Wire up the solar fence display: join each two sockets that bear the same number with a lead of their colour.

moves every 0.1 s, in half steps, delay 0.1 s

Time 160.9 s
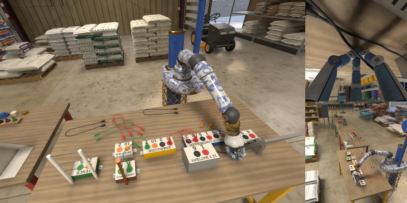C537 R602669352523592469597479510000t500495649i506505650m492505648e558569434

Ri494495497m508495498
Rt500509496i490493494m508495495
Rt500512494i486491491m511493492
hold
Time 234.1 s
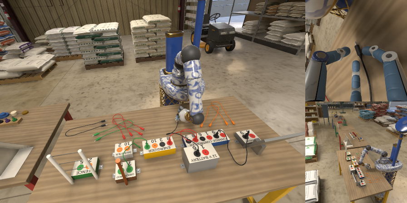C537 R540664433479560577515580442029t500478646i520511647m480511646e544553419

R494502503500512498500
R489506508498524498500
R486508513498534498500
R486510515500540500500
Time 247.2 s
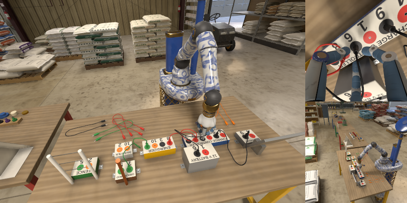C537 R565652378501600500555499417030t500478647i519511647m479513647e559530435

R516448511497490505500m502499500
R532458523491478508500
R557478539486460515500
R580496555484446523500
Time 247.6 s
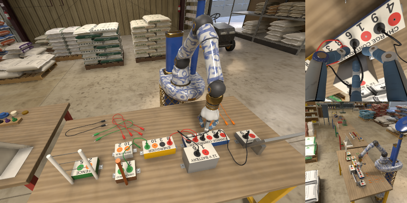C537 R568642381498600496562498421029t500478647i519511647m480512647e561524442

R599510566483436529500
R605516569483432533500
R605518571486434535500
R606520573488436539500
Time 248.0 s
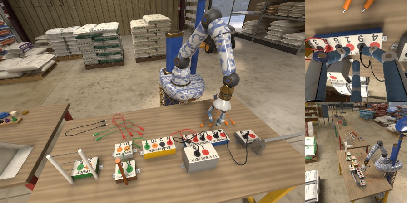C537 R587643394483596480590506456029t500478647i519511647m481511647e577520455

R606520573491438542500
R608518573491438544500
R608518573496442545500
R608520573498444547500
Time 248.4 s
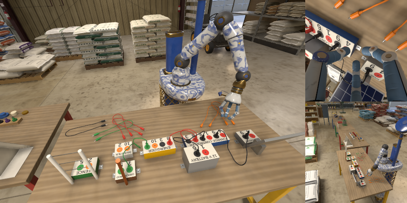C537 R609647409469587461594533499029t500478647i519511647m481511647e598526469

R607522571500448549500
R605520571500454549500
R605520569501462544500
R603520570503468540500
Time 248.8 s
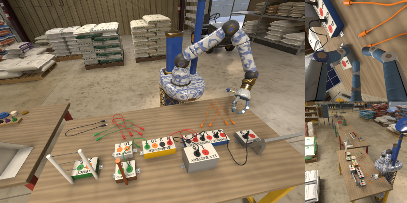C537 R632651424458573446570564532029t500478647i519511647m481511647e615539479

R594518565504474534500
R583516557502480526500
R562512542501486518500
R539508526502490512500
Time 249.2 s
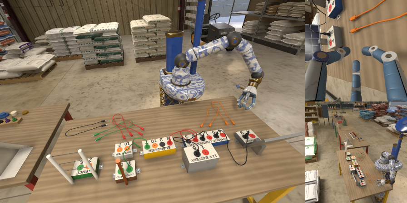C537 R653654438452562439544578545029t500478647i519511647m481511647e626557486

R518504511
R507502503500498502500
R500500500
hold
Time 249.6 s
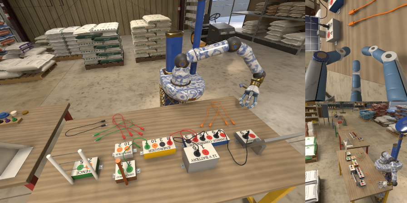C537 R658655442451560437537580547029t500478647i519511647m481511647e629563488

hold
B501494500
B503483500
B505471500
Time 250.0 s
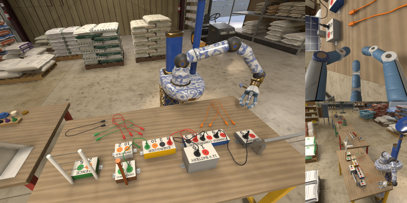C537 R658655442451560437537580547029t500478647i519511647m481511647e628563488

B507461500
B509451500
B510444500
B511439499
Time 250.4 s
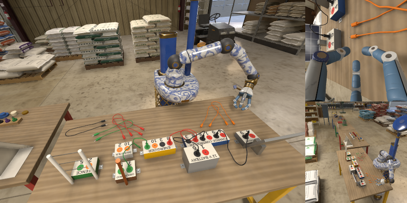C537 R642655437451560437537580547029t500478647i519511647m481511647e613563483

B511436499
B512435500
B511438500
B511441500
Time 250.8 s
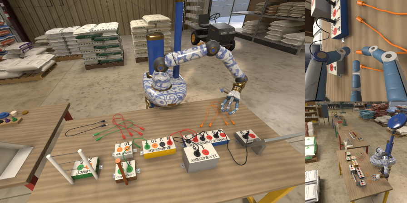C537 R616655427451560437537580547029t500478647i519511647m481511647e587563474

B509448500
B508456500
B506466500
B504477500
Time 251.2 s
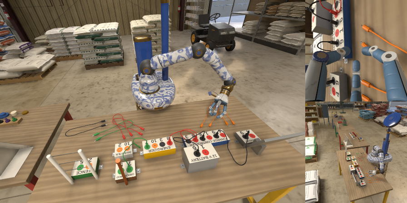C537 R594655419451560437537580547029t500478647i519511647m481511647e565563466

B502488500
hold
hold
hold
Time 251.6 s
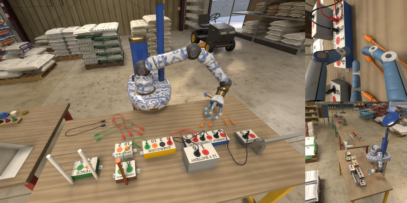C537 R588655417451560437537580547029t500478647i519511647m481511647e558563464

hold
R505508507500498500500
R511518516
R514528522500496500500
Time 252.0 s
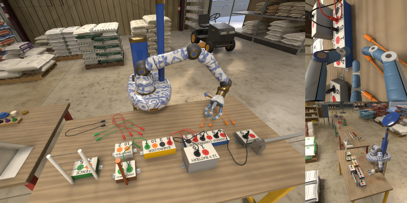C537 R588656418451560437537580547029t500478647i519511647m481511647e559564464

R514532522
R511528516502498500500
R506520509
R503510504
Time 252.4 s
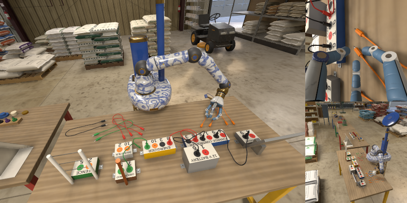C537 R591662422452560436536580548029t500478647i519511647m481511647e561570466

hold
hold
hold
R497506482
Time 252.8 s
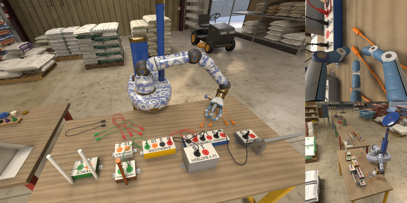C537 R591663423452560436536580549029t500478647i519511647m481511647e561571466

R495514468
R494522465498498500500
R495524472
R495522483
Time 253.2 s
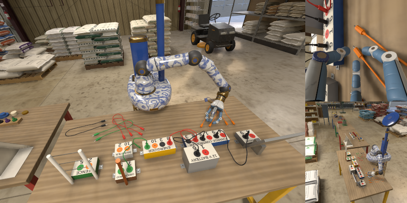C537 R591667417453560435535580548029t500478647i519511647m481511647e561573464

R496518490
R499512496
hold
hold
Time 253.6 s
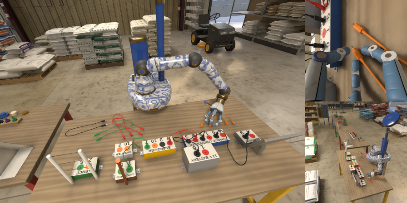C537 R590670415453560435535580548027t500478647i519509646m482509646e562576463

Ri500504501m499503501
Rt500503500i497502501m501502501
R498504498t500508500i492499501m506498501
R498506498t500505500i496501500m503500500
R498508500t500505498i494499497m506499498
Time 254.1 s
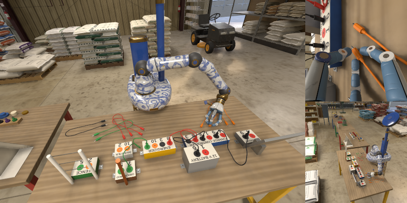C537 R590670415453560435535580548018t500483647i515507647m485507646e562576463

Rt500508496i490496495m510496495
Rt500508496i489496495m511496495
R500502500t500506498
Ri490498496m510498496
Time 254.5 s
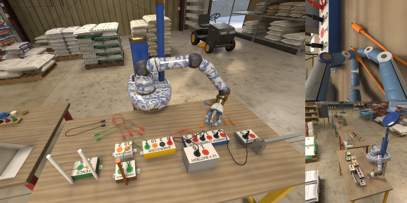C537 R590671415453560435535580548008t500490644i512503644m488503644e562577463

Rt500502499
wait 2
R498492500
R498484500
R500476500
R500470500
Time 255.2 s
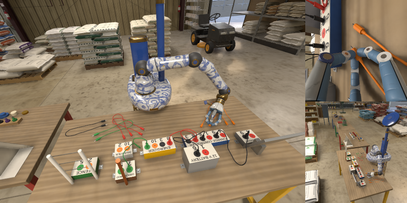C537 R590669415453560435535580548008t500490643i512503645m488503645e561575463

R500466500i489498496
R500466500
R500478500m511498496
Rt500501500
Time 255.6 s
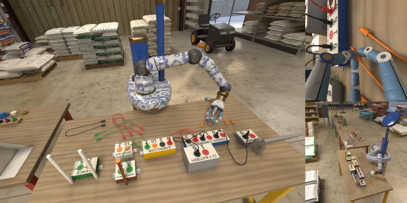C537 R590663415453560435535580548008t500490643i512503645m487504645e560570463

R500498500i489499495m511498495
hold
hold
R500488498
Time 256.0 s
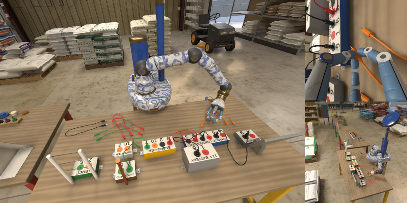C537 R590662415453560435535580548008t500490644i512504645m488503645e560569463

R500474500
R500454502502498500500m511499495
R505434503502494498500
R513414506504488497500
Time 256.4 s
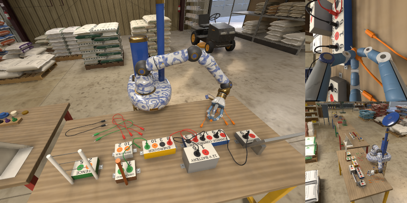C537 R590656415453560435535580549008t500490644i512504645m488504645e559565463

R520398511508480499500
R529388515510470498500
R536380518510462496500i488499494
R538378520506460497500
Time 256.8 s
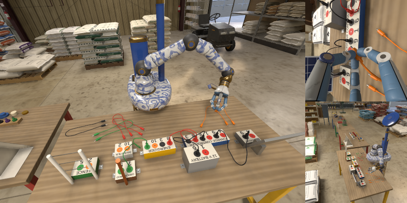C537 R595636417465565432529576558008t500491644i512504645m488504645e551547465

R540378520504458497500m512498494
R540380520502458498500
R538380520498458498500
R536378518496460499500
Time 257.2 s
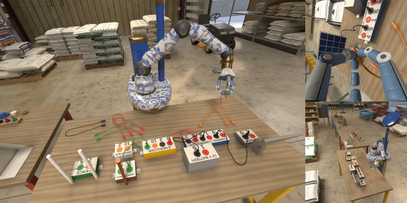C537 R604610422488568427511574567007t500491644i512504645m488504645e539530467

R529378515494462499500
R518378509492466499500t500500501
R511376506492472499500m512499494
R505380503492478499500
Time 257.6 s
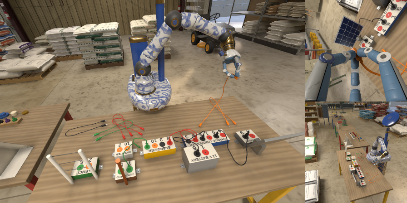C537 R611583425510565424492576564007t500491644i512504645m488504645e526519468

R500388500494482499500
R498402498496488499500t500500499
R498416498496492499500
R500428500
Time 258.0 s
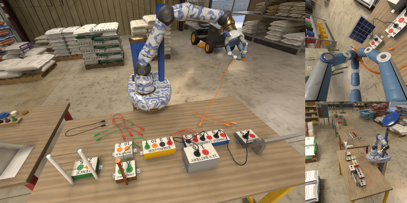C537 R612559425521562424484579559008t500491644i512504645m488504645e517514469

R500434500m512498495
R500432500
R500432500t500500501
R500432500
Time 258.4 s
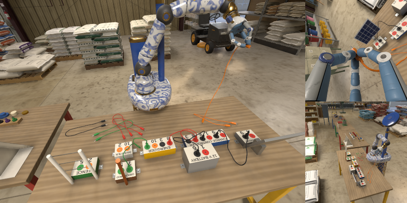C537 R612543425523561424483580558008t500490643i512504645m488504645e516513469

R500434500m512498494
R500448498
R500466498
R500482498
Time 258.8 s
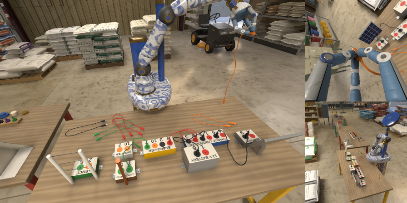C537 R612530425523561424483580558008t500490644i512504645m488504645e519515469

hold
hold
hold
hold
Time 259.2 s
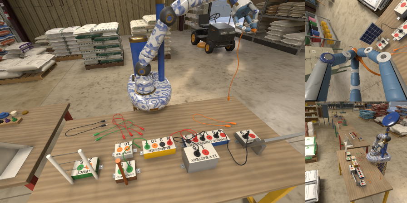C537 R612528425523560423483580558008t500490644i512504645m488504645e520516469

hold
hold
hold
hold
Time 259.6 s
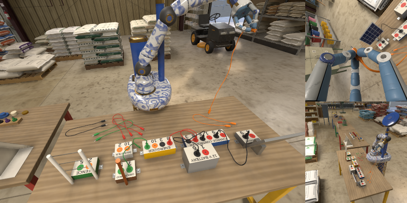C537 R612528425523560423483580558008t500490644i512504645m488504645e520516469

hold
Ri487499494
hold
hold
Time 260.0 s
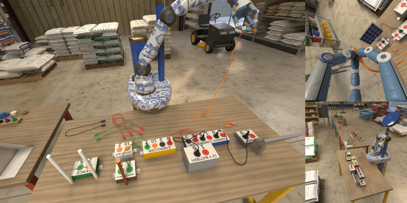C537 R612528425523560423483580558008t500490644i512504645m488504645e520516469

hold
Ri488499494
hold
hold
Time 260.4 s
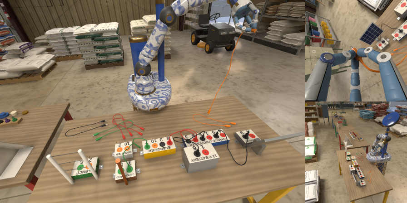C537 R612528425523560423483580558008t500490644i512504645m488504645e520516469

hold
hold
hold
hold
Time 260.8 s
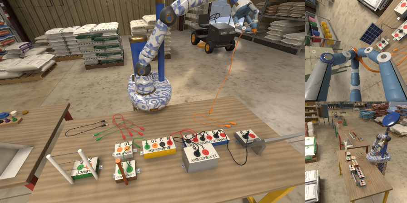C537 R612528425523560423483580558008t500490644i512504645m488504645e520516469

hold
hold
hold
hold
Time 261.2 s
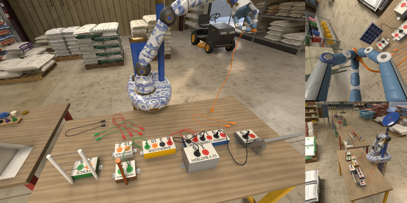C537 R612528425523560423483580558008t500490644i512504645m488504645e520516469

hold
hold
hold
hold
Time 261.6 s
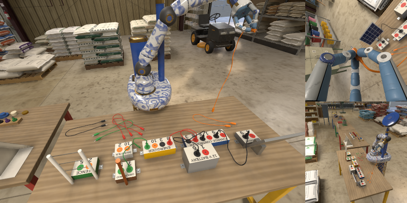C537 R612528425523560423483580558008t500490644i512504645m488504645e520516469

hold
hold
hold
hold
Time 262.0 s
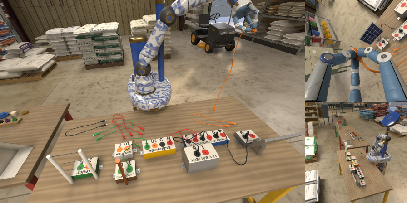C537 R612528425523560423483580558008t500490644i512504645m488504645e520516469

hold
hold
hold
hold
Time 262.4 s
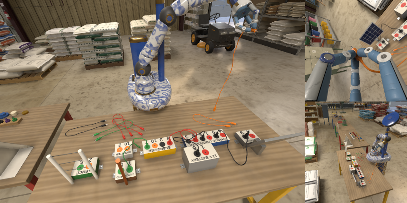C537 R612528425523560423483580558008t500490644i512504645m488504645e520516469

hold
hold
hold
hold
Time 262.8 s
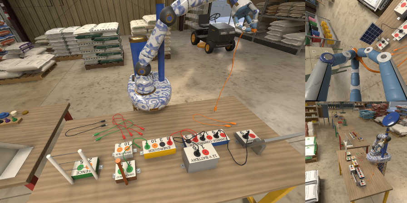C537 R612528425523560423483580558008t500490644i512504645m488504645e520516469

hold
hold
hold
hold
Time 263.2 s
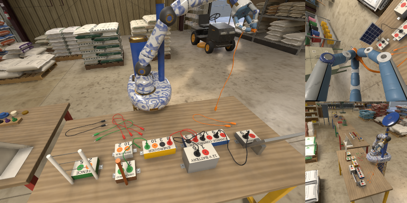C537 R612528425523560423483580558008t500490644i512504645m488504645e520516469

hold
hold
hold
Rm513498494
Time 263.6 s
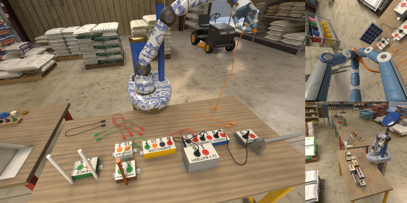C537 R612528425523560423483580558008t500490644i512504645m488504645e520516469

hold
hold
hold
hold
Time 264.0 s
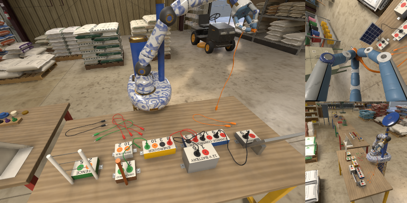C537 R612528425523560423483580558008t500490644i512504645m488504645e520516469

hold
hold
hold
hold
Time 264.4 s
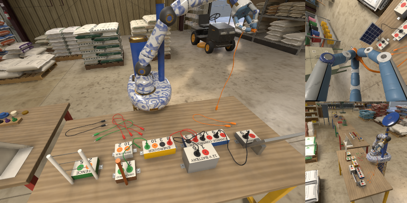C537 R612528425523560423483580558008t500490644i512504645m488504645e520516469

hold
hold
hold
hold
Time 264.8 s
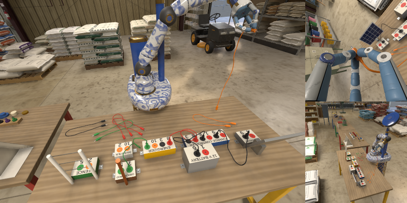C537 R612528425523560423483580558008t500490644i512504645m488504645e520516469

hold
hold
hold
hold
B499498500
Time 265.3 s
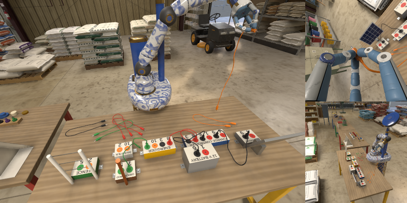C537 R612528425523560423483580558008t500490644i512504645m488504645e520516469

B495493500
B489486500
B483478500
Rt500499500 B478472500
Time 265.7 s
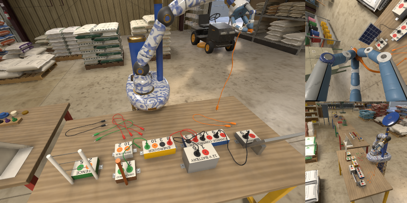C537 R608528427523560423483580558008t500490644i512504645m488504645e517516470

B475466499
B472463499
B470460500
B470460500
